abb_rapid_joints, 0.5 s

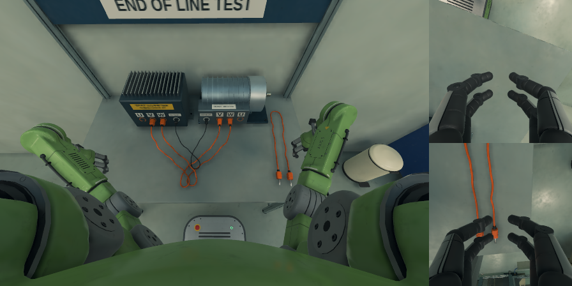R joints 28 -27 85 46 129 134 -163, 420 -389 112, -3 0 -100, -9 -100 0, 26, tips 18 -21 146, 18 21 146, -18 21 146, -18 -21 146. L joints 49 -16 62 67 120 148 -2, 341 490 112, 0 0 -100, -30 95 0, 27, tips 19 22 146, 18 -21 147, -18 -22 147, -18 22 146. Torso joints 796. Base. Head 0 61. Camera 101 -6 775, 49 1 -87, 0 -100 0
T_ROB_R: MoveAbsJ [28.5,-26.7,85.4,45.6,129.3,133.9,-163.3], vmax, fine, tool0;
T_ROB_R: g_MoveTo 26.2;
T_ROB_R: Set_thumb [18.4,-21.3,146.4];
T_ROB_R: Set_index [18.4,20.9,146.5];
T_ROB_R: Set_middle [-18.4,20.9,146.5];
T_ROB_R: Set_ring [-18.4,-21.4,146.4];
T_ROB_L: MoveAbsJ [49.0,-16.5,62.2,66.7,120.1,148.0,-1.6], vmax, fine, tool0;
T_ROB_L: g_MoveTo 27.1;
T_ROB_L: Set_thumb [18.8,21.9,146.2];
T_ROB_L: Set_index [18.4,-21.3,146.6];
T_ROB_L: Set_middle [-18.4,-21.8,146.8];
T_ROB_L: Set_ring [-18.4,21.7,146.4];
Set_torso [796.0];
Set_base [0.0,0.0,0.0];
Set_head [0.2,60.8];

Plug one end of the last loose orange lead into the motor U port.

T_ROB_R: MoveAbsJ [29.5,-24.3,83.9,44.1,130.1,133.2,-163.7], vmax, fine, tool0;
T_ROB_R: Set_thumb [18.4,-21.7,146.6];
T_ROB_R: Set_index [18.4,21.6,146.5];
T_ROB_R: Set_middle [-18.4,21.6,146.5];
T_ROB_R: Set_ring [-18.4,-22.0,146.5];
T_ROB_L: MoveAbsJ [47.8,-17.6,62.9,67.8,119.4,148.5,-0.9], vmax, fine, tool0;
T_ROB_L: g_MoveTo 26.9;
T_ROB_L: Set_index [18.4,-21.7,146.4];
T_ROB_L: Set_middle [-18.4,-22.3,146.7];
T_ROB_L: Set_ring [-18.4,21.8,146.3];
Set_base [-24.9,57.3,0.0];
Set_head [0.3,60.7];
